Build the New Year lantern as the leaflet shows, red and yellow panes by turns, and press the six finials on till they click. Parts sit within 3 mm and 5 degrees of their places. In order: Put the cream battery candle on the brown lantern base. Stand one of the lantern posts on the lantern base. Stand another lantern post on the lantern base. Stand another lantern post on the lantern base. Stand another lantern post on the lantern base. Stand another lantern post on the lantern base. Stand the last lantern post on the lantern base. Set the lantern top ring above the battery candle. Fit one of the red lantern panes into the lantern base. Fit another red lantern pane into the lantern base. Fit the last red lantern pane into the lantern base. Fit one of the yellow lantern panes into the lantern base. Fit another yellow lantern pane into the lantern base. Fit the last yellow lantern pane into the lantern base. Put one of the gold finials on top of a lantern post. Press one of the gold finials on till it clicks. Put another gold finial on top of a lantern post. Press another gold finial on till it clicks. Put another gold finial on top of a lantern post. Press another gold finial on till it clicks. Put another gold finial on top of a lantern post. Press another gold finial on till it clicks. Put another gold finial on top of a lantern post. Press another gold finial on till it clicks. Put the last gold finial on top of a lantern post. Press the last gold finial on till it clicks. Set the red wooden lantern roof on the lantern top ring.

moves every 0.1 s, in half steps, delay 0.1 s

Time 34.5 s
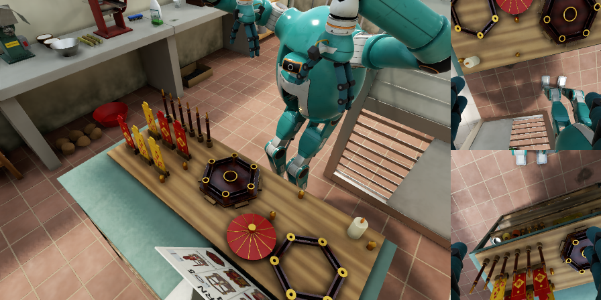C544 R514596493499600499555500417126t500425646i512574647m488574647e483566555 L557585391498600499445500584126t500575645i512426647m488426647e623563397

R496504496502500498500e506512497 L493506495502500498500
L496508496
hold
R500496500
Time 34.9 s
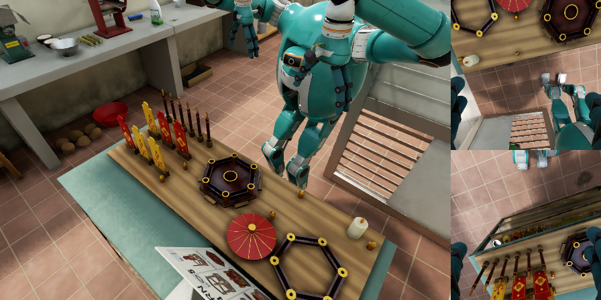C544 R513597492501600500555500417126t500425646i512574647m488574647e483568555 L555587390499600500445500583126t500575645i512426647m488426647e622561398

hold
L502496502 B502501503
B509505513
R500498498 B519510529
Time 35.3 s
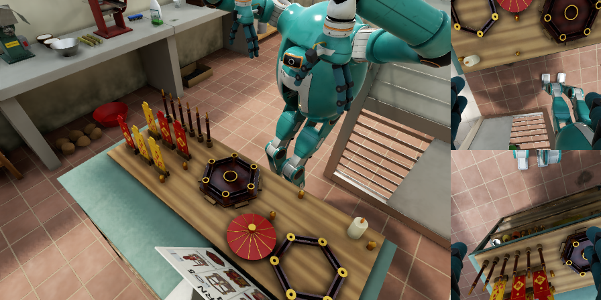C544 R513597490500600499556499417126t500425646i512574647m488574647e482568551 L557585389499600499444500583126t500575645i512426647m488426647e624561396

B530516544
B538521556
B544524564
B546526569
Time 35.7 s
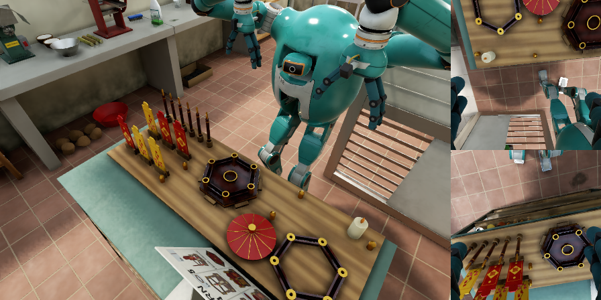C544 R512597465500600500567500426126t500425646i512574647m488574647e475568528 L569586371499600499433500574126t500575645i512426647m488426647e632561389

B546527569
B543525566
B539522559
B532518548
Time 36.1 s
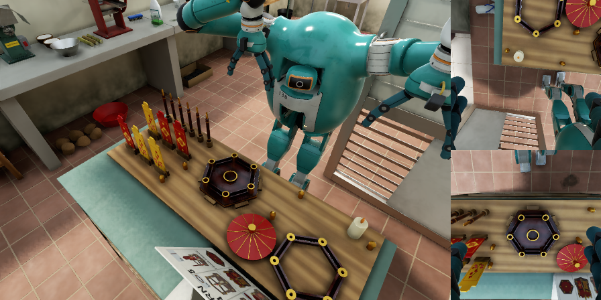C544 R518597424500600500582500443126t500425646i512574647m488574647e467568472 L595586345499600499418500557126t500575645i512426647m488426647e655561377

B523512534
B512506518
hold
hold
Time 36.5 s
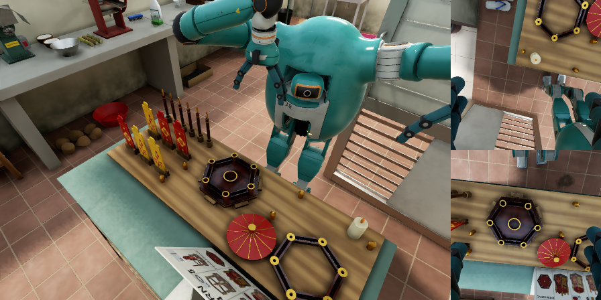C544 R521597412500600500586500448126t500425646i512574647m488574647e468568456 L603586338499600499414499552126t500575645i512426647m488426647e661561374

hold
hold
hold
hold
